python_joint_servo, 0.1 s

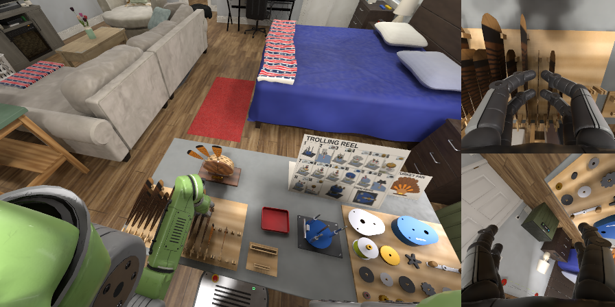R joints 80 -3 54 76 147 105 14, 179 -760 276, 11 -63 -77, 63 64 -44, 126, tips 18 -74 147, 18 74 147, -18 74 147, -18 -74 147. L joints -2 -55 66 92 139 119 -129, 340 186 88, 10 0 -99, -2 -100 0, 7, tips 19 12 146, 18 -11 146, -18 -12 147, -18 11 146. Torso joints 830. Base. Head 12 52. Camera 104 14 814, 60 13 -79, 21 -98 0
right.servo_j([1.398, -0.060, 0.951, 1.326, 2.565, 1.837, 0.243])
right.gripper.move(0.126)
right.move_thumb(0.018, -0.074, 0.147)
right.move_index(0.018, 0.074, 0.147)
right.move_middle(-0.018, 0.074, 0.147)
right.move_ring(-0.018, -0.074, 0.147)
left.servo_j([-0.041, -0.966, 1.151, 1.607, 2.433, 2.080, -2.254])
left.gripper.move(0.007)
left.move_thumb(0.019, 0.012, 0.146)
left.move_index(0.018, -0.011, 0.146)
left.move_middle(-0.018, -0.012, 0.147)
left.move_ring(-0.018, 0.011, 0.146)
torso.move(0.830)
base.move(0.000, 0.000, 0.000)
head.move(0.208, 0.906)

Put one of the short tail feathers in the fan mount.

left.servo_j([-0.043, -0.959, 1.141, 1.604, 2.436, 2.072, -2.238])
left.move_index(0.018, -0.012, 0.147)
left.move_ring(-0.018, 0.012, 0.146)
head.move(0.207, 0.906)
